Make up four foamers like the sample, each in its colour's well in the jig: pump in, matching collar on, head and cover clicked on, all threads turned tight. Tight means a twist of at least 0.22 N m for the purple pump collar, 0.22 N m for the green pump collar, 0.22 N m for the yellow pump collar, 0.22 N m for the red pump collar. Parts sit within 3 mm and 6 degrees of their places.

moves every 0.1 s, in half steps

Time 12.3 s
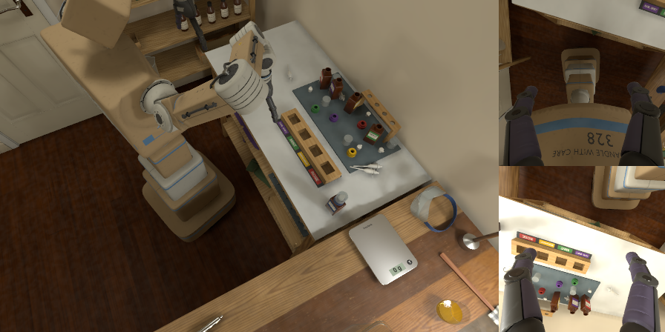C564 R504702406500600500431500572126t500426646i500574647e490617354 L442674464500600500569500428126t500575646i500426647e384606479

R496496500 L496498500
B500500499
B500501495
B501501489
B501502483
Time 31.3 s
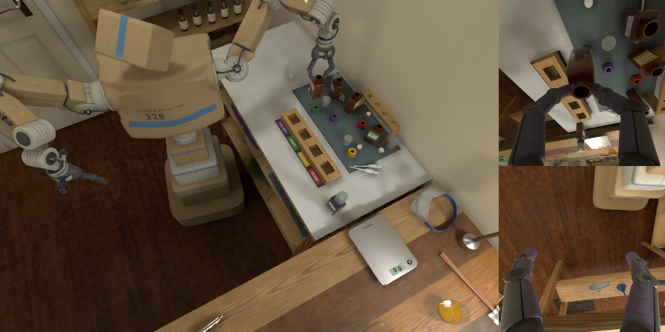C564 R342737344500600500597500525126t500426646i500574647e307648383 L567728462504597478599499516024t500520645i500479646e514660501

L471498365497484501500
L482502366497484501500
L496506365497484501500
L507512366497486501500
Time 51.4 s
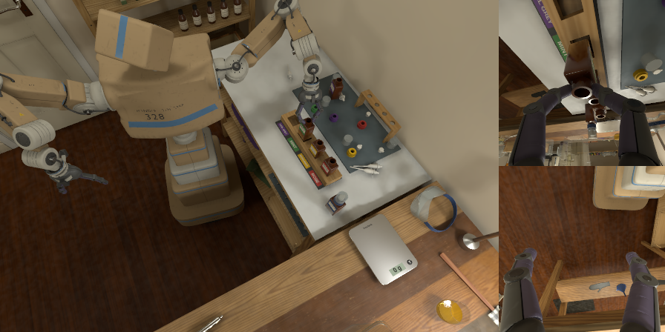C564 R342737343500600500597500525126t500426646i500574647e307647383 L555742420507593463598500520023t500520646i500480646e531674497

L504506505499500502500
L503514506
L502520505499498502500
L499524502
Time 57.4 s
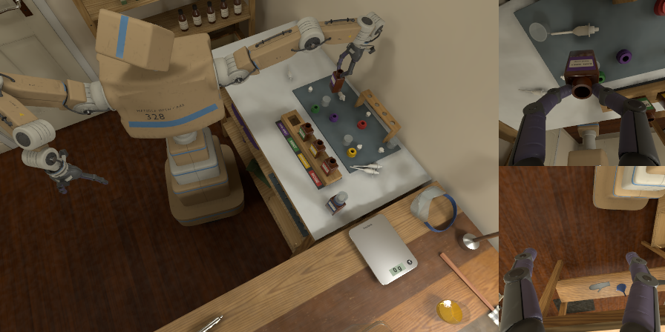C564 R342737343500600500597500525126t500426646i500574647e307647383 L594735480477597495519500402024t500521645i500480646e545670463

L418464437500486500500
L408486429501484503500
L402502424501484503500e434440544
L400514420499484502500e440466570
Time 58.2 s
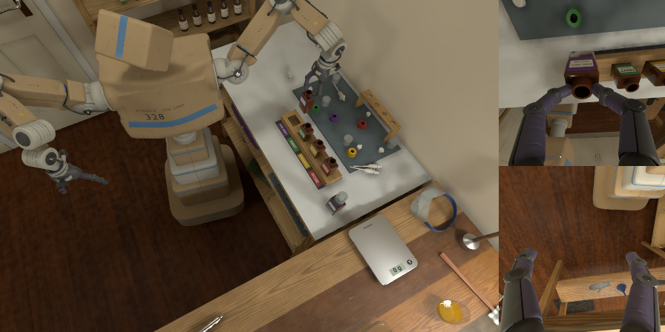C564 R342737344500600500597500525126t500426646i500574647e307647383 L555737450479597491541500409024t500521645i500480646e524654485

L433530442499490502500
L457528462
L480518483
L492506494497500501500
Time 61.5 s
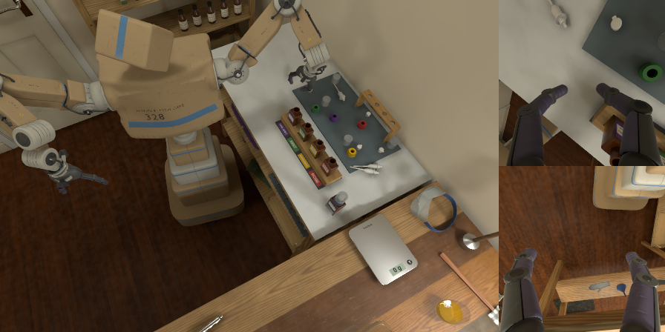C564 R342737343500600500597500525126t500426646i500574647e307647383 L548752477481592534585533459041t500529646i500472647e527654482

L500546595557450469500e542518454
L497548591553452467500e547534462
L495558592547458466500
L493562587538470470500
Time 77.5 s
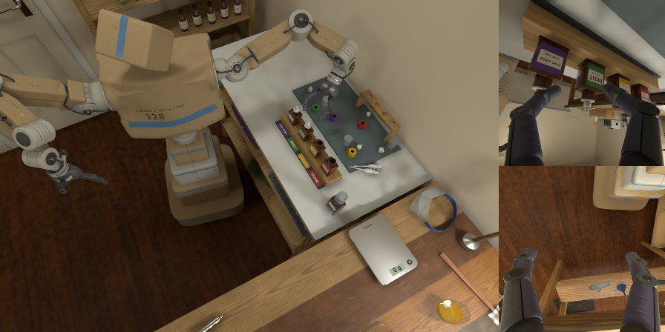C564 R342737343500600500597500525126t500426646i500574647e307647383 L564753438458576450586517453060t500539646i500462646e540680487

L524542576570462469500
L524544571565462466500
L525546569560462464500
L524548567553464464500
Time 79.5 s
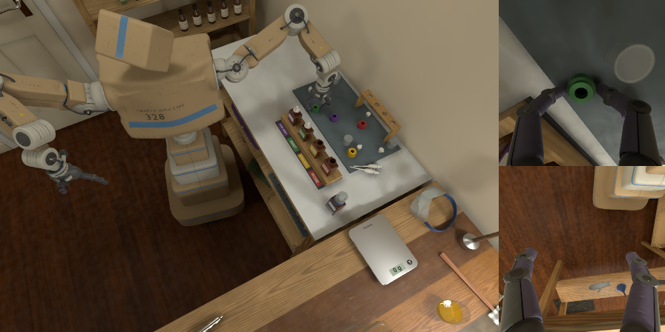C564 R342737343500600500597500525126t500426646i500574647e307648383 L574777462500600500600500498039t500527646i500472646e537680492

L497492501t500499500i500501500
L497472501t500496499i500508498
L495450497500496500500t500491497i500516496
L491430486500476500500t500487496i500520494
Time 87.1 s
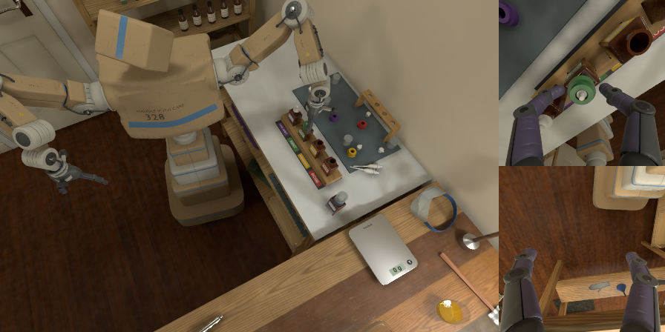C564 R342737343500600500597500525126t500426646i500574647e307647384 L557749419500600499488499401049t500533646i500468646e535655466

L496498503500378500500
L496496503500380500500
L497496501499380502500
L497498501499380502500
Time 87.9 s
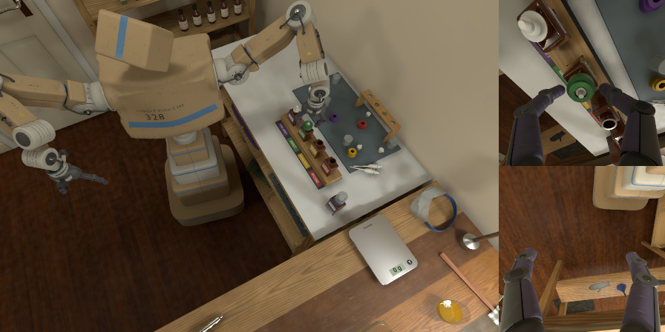C564 R342737343500600500597500525126t500426646i500574647e307647384 L557749419500600499600500503049t500533646i500468646e539662469

L499498502499380502500e499498493
L499498502500380500500
L499496502502382501500e501498494
L497496501499380502500
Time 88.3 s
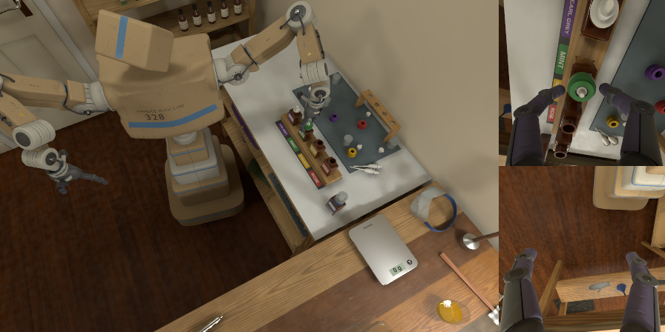C564 R342737343500600500597500525126t500426646i500574647e307648384 L557749419500600500563500577049t500533646i500468646e539662469

L499498502499380502500e498494495
L499498502500380500500
L499496502500380500500
L497498501499380502500e499498497
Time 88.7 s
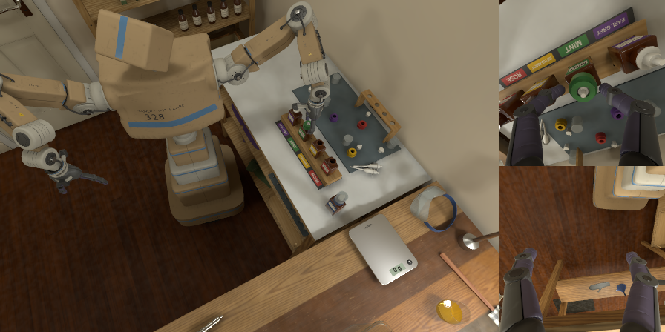C564 R342737343500600500597500525126t500426646i500574647e307647383 L557749419500600499482501598049t500533646i500468646e540663469

L499498502499378502500
L498496504500380500500
L497496501500380500500
L498498504500390500500e497494496
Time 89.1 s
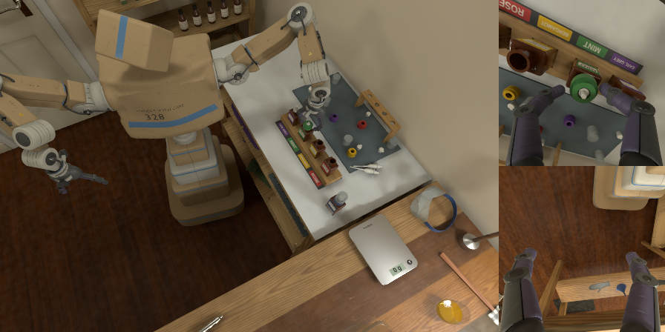C564 R342737343500600500597500525126t500426646i500574647e307647384 L557749419500600499414500551049t500533646i500468646e540664469

L498498504500428500500
hold
L497496501
L499498502500500500500
hold
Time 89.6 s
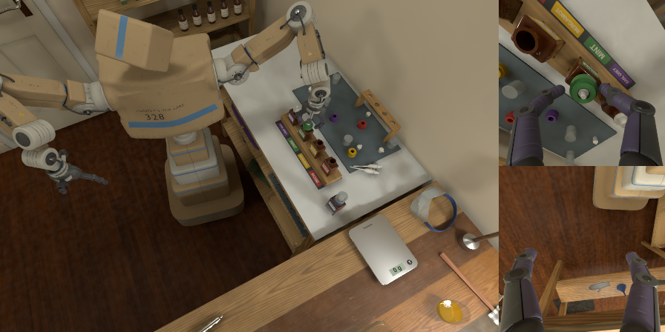C564 R342737343500600500597500525126t500426646i500574647e307647383 L557749419500600500405500531049t500533646i500468646e539662469

Lt500495500i500504500
L496498503500504500500
L496500503500508500500t500495500i500504500
L497500501498514499500t500495500i500504500
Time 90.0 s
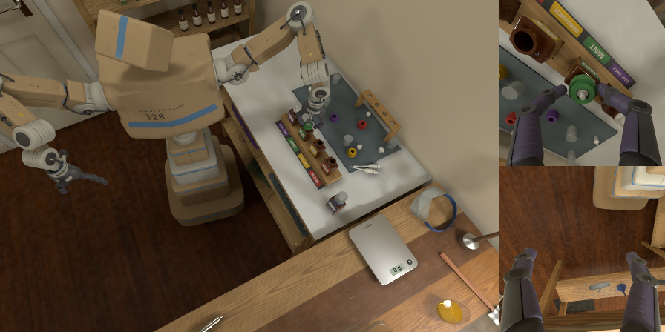C564 R342737343500600500597500525126t500426646i500574647e307647383 L557750419500600500406500534041t500529646i500471646e539662469

L497498501498524499500t500495500i500504500e496492495
L499498502500558500500t500498500i500504500
L499498502500594500500t500497499i500505499
L499498502500614500500t500491497i500513496
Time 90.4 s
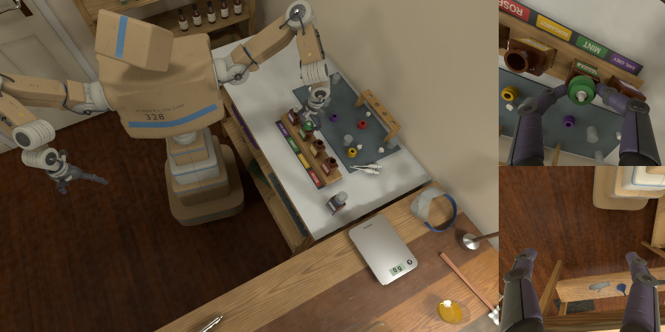C564 R342737343500600500597500525126t500426646i500574647e307647383 L557750419500600499426500567037t500527646i500473646e538660468

L496498503499618497500t500484495i500521493
L497498501499620497500t500484495i500522493
L499496502500620500500t500484495e488480489
L499498502500618500500
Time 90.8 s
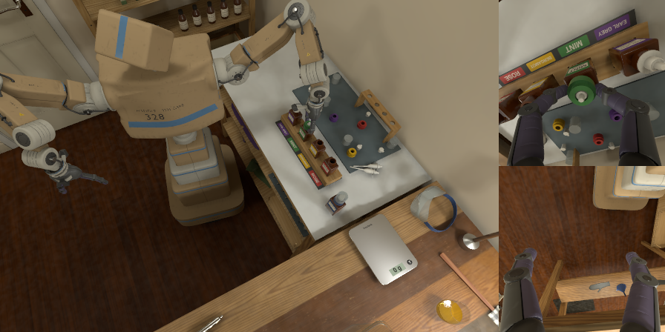C564 R342737344500600500597500525126t500426646i500574647e307647383 L557750419500600499501501600034t500525646i500474646e536657467

L497498501500618500500i500522493
L496498503500618500500
L498498504500620500500
L499498502499618497500
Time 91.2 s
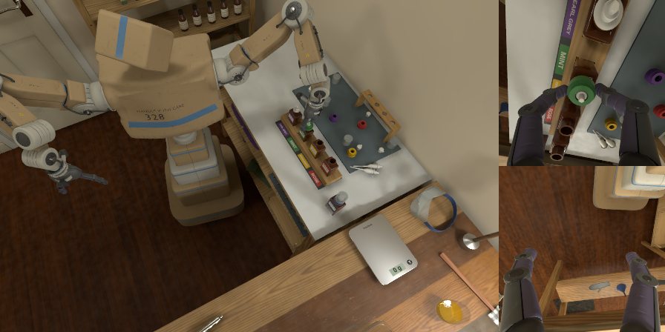C564 R342737343500600500597500525126t500426646i500574647e307647384 L557750419500600500576501565034t500525646i500474646e534655465

L497496501499618497500
L497496501500618500500e497496496
L499498502500616500500
L499498502498616499500
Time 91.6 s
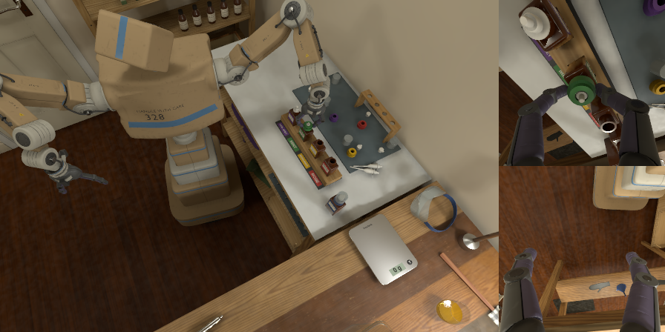C564 R342737343500600500597500525126t500426646i500574647e307648384 L556750419500600499599500486034t500525646i500474646e533653464

L498498504499616497500e502500501
L498498504501618498500
L499498502501618498500e500500496
L499496502500620500500e502504501
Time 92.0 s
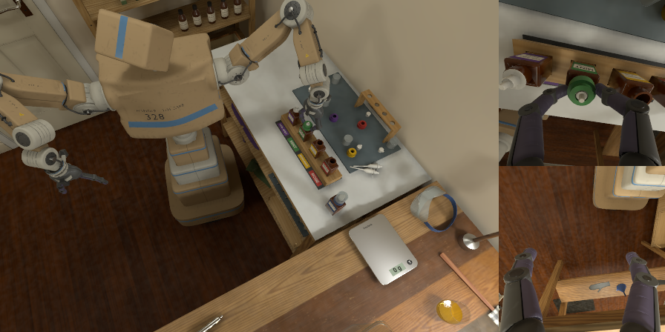C564 R342737343500600500597500525126t500426646i500574647e307647383 L556751419500600500556500417034t500525646i500474646e533653463

L499496502498618499500
L499496502498618499500e500500500
L499498502499618497500e503504499
L499498502501620498500
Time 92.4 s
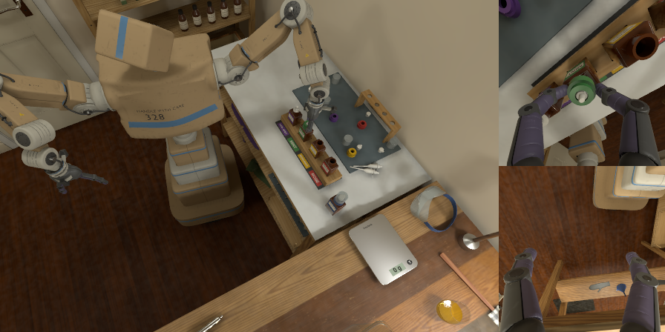C564 R342737343500600500597500525126t500426646i500574647e307648384 L557750420500600500475500403034t500525646i500474646e533653464

L497498501500618500500e498496495
L497496501500620500500e504502500
L499496502498618499500
L499498502500618500500
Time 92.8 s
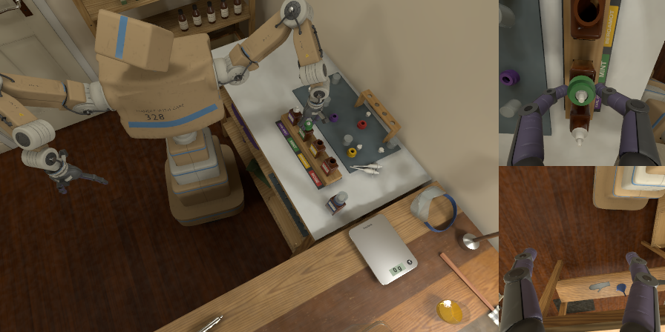C564 R342737343500600500597500525126t500426646i500574647e307647383 L557750419500600499411500455034t500525646i500474646e533653464

L499498502500608500500
L499496502500570500500
L499496502500528500500
hold
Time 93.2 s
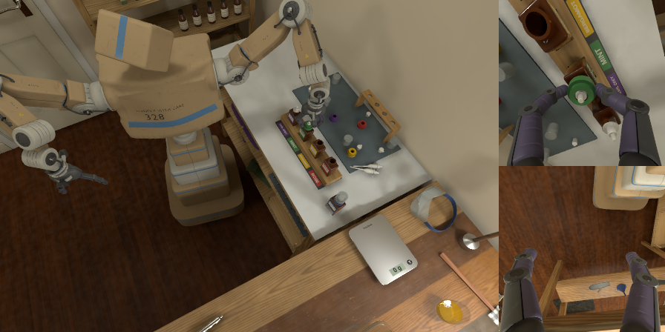C564 R342737343500600500597500525126t500426646i500574647e307647383 L557751419500600500400500506034t500525646i500474646e532651462

hold
L497496501498496499500t500488496i500517495
L497494501498488499500t500496499i500506499
L498494504500452500500t500501500i500499500
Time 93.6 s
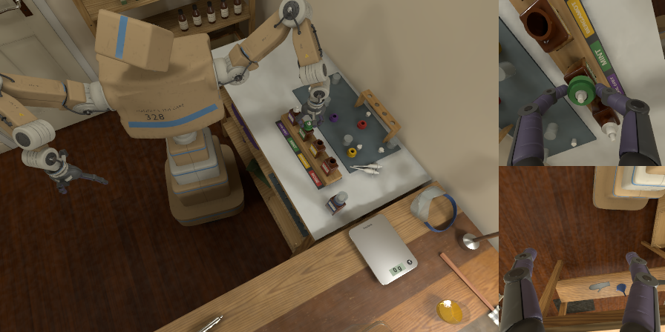C564 R342737343500600500597500525126t500426646i500574647e307647383 L557750419500600499400500502035t500525646i500474646e532651463

L498494504500414500500t500503500i500497500
L499496502500390500500t500505500i500495500
L497496501500386500500t500507500i500494500
L499496502500382500500t500505500i500496500
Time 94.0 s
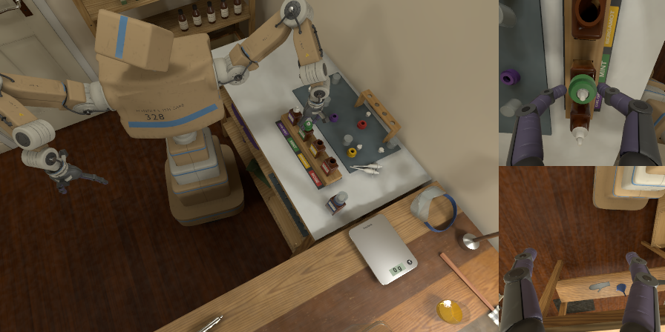C564 R342737343500600500597500525126t500426646i500574647e307647383 L557750419500600499422500437045t500531646i500469646e534653465

L498498504499384502500t500502500i500498500
L498498504499380502500
L496498503500382500500
L497496501500382500500
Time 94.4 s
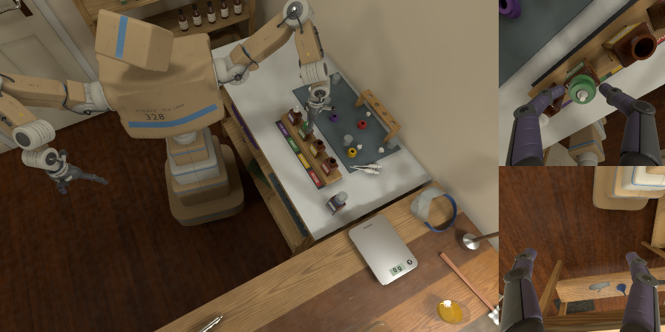C564 R342737343500600500597500525126t500426646i500574647e307647383 L557750420500600499496499400049t500533646i500468646e536657467

L497498501500384500500
L497498501500382500500
L497498501500384500500
L497496501499382502500
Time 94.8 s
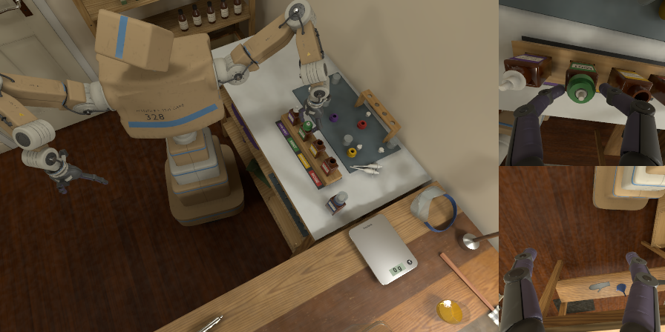C564 R342737343500600500597500525126t500426646i500574647e307647383 L557750419501600499571499429049t500533646i500468646e538660468

L497496501499382502500
L499496502500382500500
L499498502502384501500e505506496
L499498502499382502500e497494494
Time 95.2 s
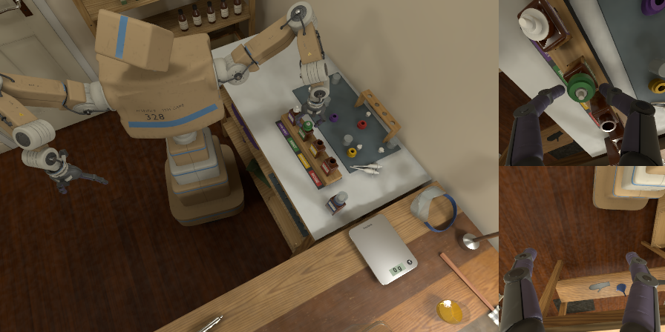C564 R342737343500600500597500525126t500426646i500574647e307647383 L557750419500600499600500506049t500533646i500468646e540663469

L497498501500382500500
L496496503500384500500
L499498502499392502500e497496496
L499496502499430502500
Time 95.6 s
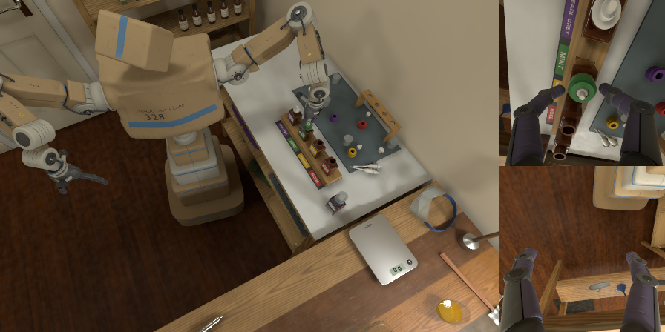C564 R342737343500600500597500525126t500426646i500574647e307648384 L557750419500600499564501577049t500533646i500468646e539663469

hold
L497496501500496500500
hold
hold
L497500501500504500500t500495500i500505500
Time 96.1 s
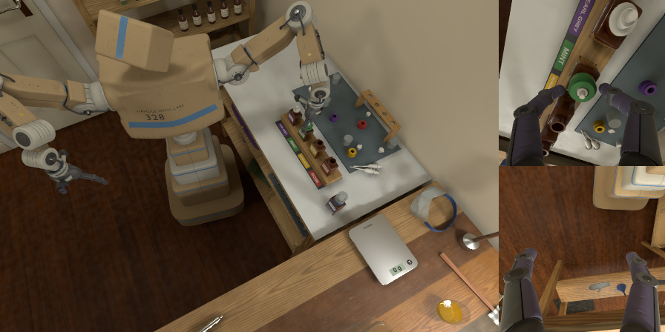C564 R342737343500600500597500525126t500426646i500574647e307648384 L557750419500600500553500584049t500533646i500468646e539662468

L497502501500508500500
L497500501500514500500t500495500
L496498503500524500500t500495500i500504500
L496496503498558499500t500495500i500504500
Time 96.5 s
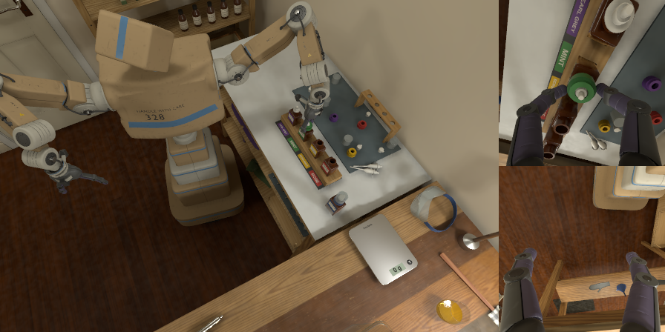C564 R342737343500600500597500525126t500426646i500574647e307648384 L556751419500600500562500578039t500527646i500472646e539662468

L498498504498590499500t500499500i500501500
L499498502501608498500t500489496i500517495e489480490
L499498502501610498500t500478492i500532487
L497496501500586500500t500471487i500542479
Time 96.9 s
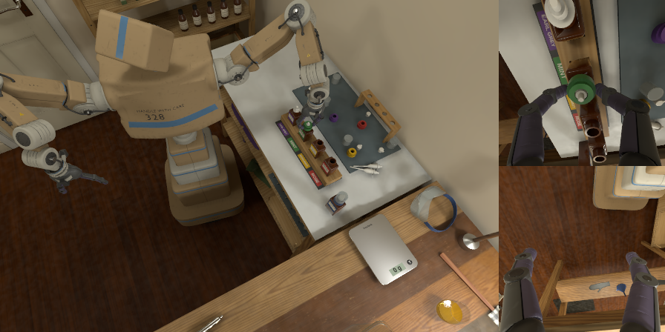C564 R342737343500600500597500525126t500426646i500574647e307648384 L556751419500600500598500519034t500525646i500474646e537659467

L496496503500558500500
L498496504498546499500t500470487i500542479
L499496502498544499500
L499496502500542500500
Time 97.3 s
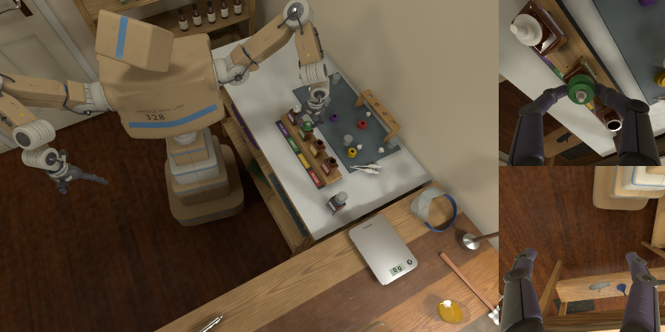C564 R342737343500600500597500525126t500426646i500574647e307648384 L556751419500600499598500481033t500524645i500475646e536658467

L497496501501542498500
L497498501501542498500
L499498502500542500500
L499496502500542500500
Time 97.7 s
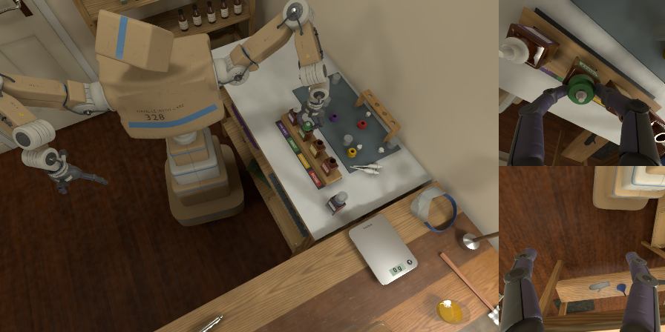C564 R342737343500600500597500525126t500426646i500574647e307648384 L556751419500600500588500452033t500524645i500475646e536656465

L499496502498542499500
L498496504498544499500
L498496504498542499500
L497498501500542500500
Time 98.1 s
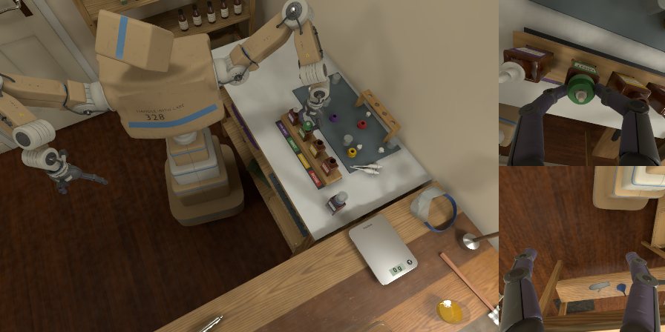C564 R342737343500600500597500525126t500426646i500574647e307648384 L556751419500600499569500428033t500524645i500475646e535655466

L498498499500542500500
L499496502500542500500
L499496502499542497500
L499496502499544497500
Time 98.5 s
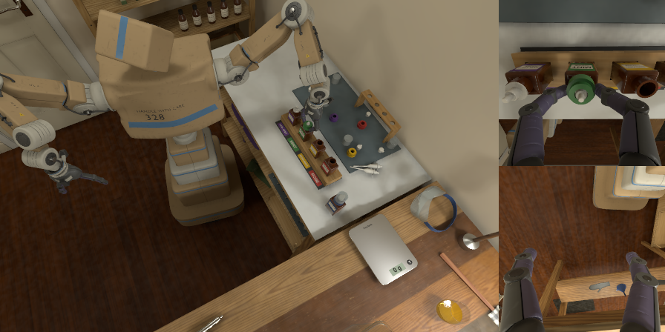C564 R342737343500600500597500525126t500426646i500574647e307648384 L556751419500600500544500410033t500524645i500475646e534654464

L499496502498542499500
L499498502500542500500
L499498502500542500500e494490490
L497496501498542499500
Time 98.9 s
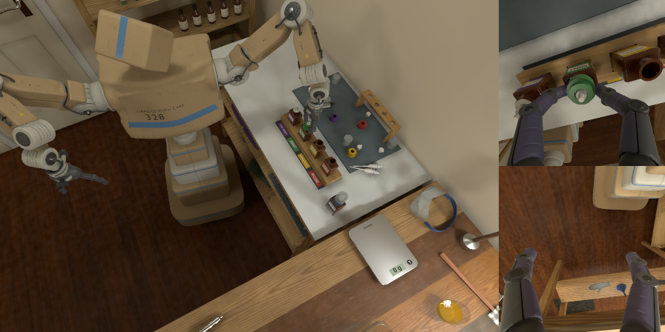C564 R342737343500600500597500525126t500426646i500574647e307648384 L556751419500600500515500401033t500524645i500475646e533653463

L499496502498542499500
L499496502498542499500e507508504
L499498502500498500500e501500498
hold
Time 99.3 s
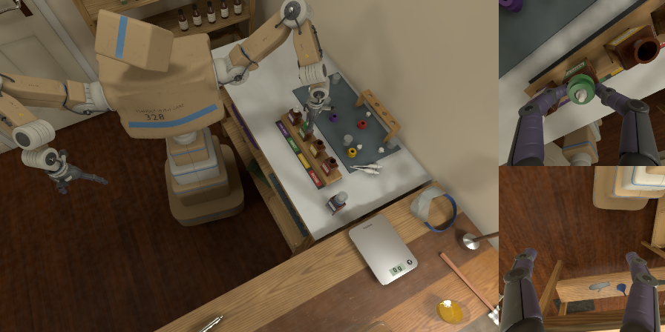C564 R342737343500600500597500525126t500426646i500574647e307647384 L556751419500600500496500400033t500524645i500475646e533653463

hold
hold
hold
L497496501500512500500e506508505
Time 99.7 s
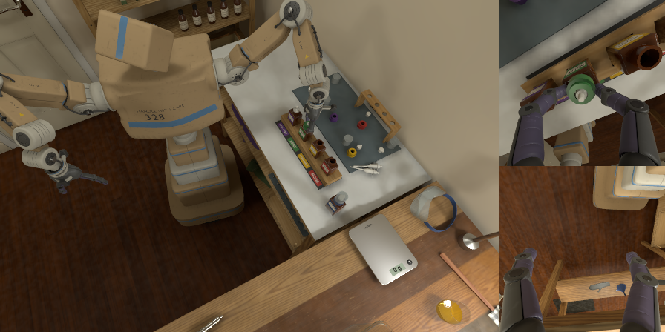C564 R342737343500600500597500525126t500426646i500574647e307648384 L556751419500600500501500400033t500524645i500475646e533652463

L497496501500524500500t500470486i500544477e510512507
L499496502498526499500
L499496502498522499500
L499496502500514500500
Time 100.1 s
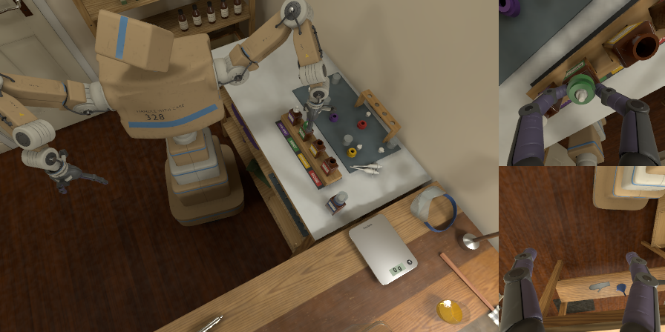C564 R342737343500600500597500525126t500426646i500574647e307648384 L556751419500600500485500401033t500524645i500475646e534654464

hold
hold
L498498504t500476490i500535484
Lt500492498i500513497
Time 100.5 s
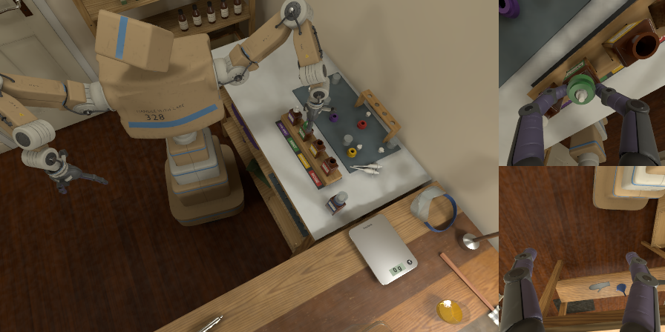C564 R342737343500600500597500525126t500426646i500574647e307648384 L556751419500600500484500401033t500524645i500475646e534653464

Lt500501500i500499500
L499496502t500503500i500497500
L499494502t500504500i500495500
L499488502t500513500i500488500
L500470504e494498511
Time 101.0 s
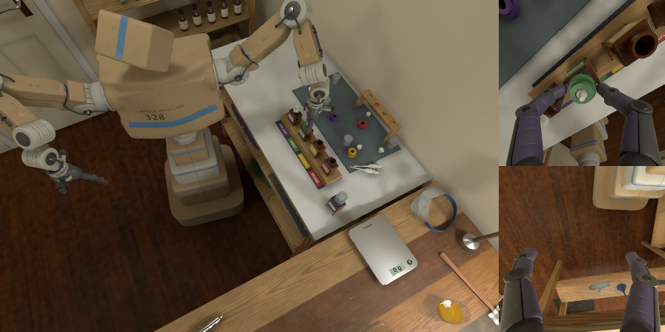C564 R342737343500600500597500525126t500426646i500574647e307648384 L556750420500600500483500401046t500531646i500469646e533653464

L507454508500498500500t500508500i500493500e493498517
L525456525500484500500t500502500e493498517
L547470540500466500500
L560492549500442500500
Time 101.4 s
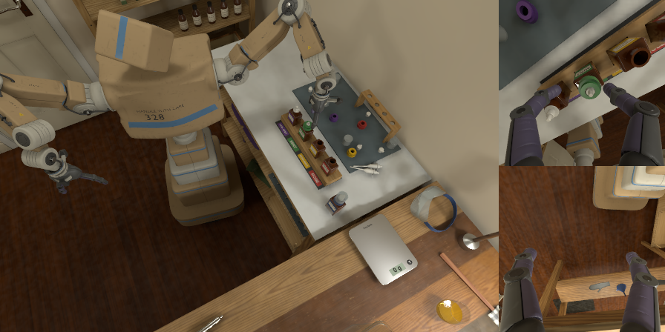C564 R342737343500600500597500525126t500426646i500574647e307648384 L562742424500600499495499400060t500539646i500462646e532653468

L563510551500422500500
L566520555500408500500
L566526555502406501500
L563532551503408499500
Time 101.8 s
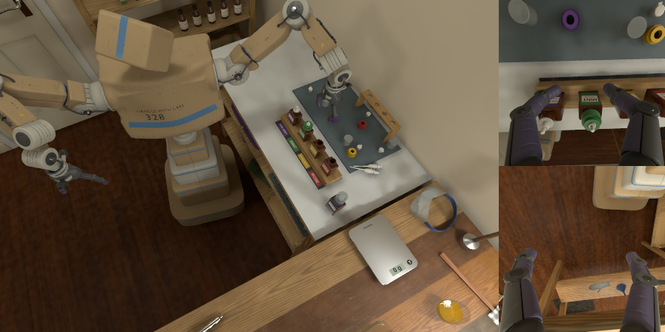C564 R342737344500600500597500525126t500426646i500574647e307648384 L576746434499600499552499415060t500539646i500462646e536659471

L562536550503408499500
L558542549501406498500
L555548547501408498500
L548560539501418498500
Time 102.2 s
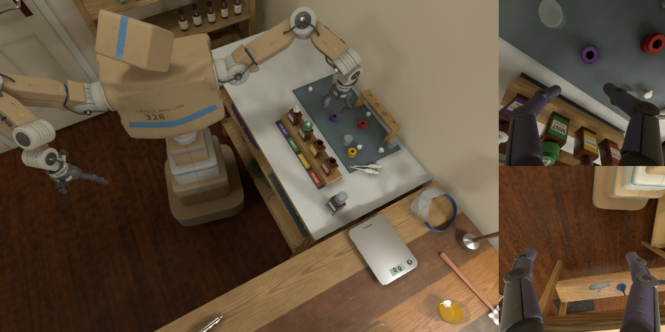C564 R342737343500600500597500525126t500426646i500574647e307648384 L588755444499600499594500466060t500539646i500462646e542669471

L540570532501432498500
L525570522501460498500
L511558510
L501532503501498498500
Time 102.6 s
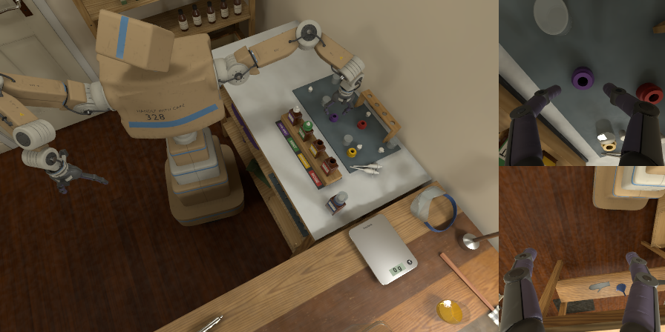C564 R342737343500600500597500525126t500426646i500574647e307648384 L595770449499600499600501498060t500539646i500462646e547680470

hold
hold
L496496503
hold
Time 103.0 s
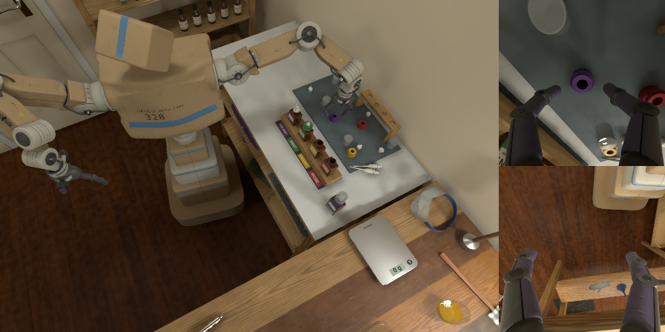C564 R342737343500600500597500525126t500426646i500574647e307648384 L595771449500600500600500498060t500539646i500462646e547680470

hold
L499510502t500495500i500505500
L498524504
L496528503t500495500
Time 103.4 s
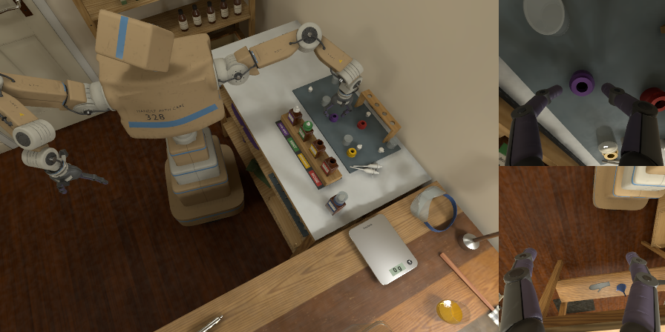C564 R342737343500600500597500525126t500426646i500574647e307648384 L595774449500600500600500498054t500536646i500465646e548682470

L497522501t500495500i500505500
L497512501t500495500i500505500
Lt500495500
Lt500495500i500505500
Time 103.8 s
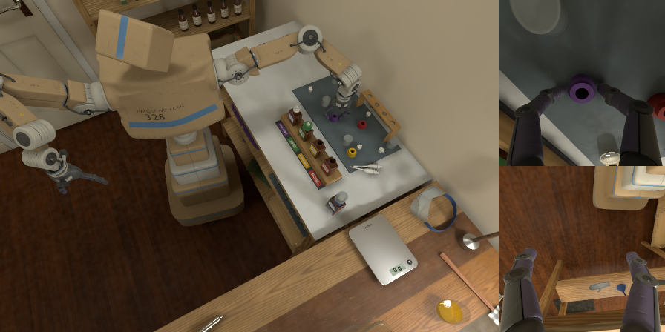C564 R342737343500600500597500525126t500426646i500574647e307648384 L595778449500600500600500498043t500530646i500470646e549684470

Lt500495500i500505500
Lt500495500
L496494503t500498499
L496472503t500494498i500511497
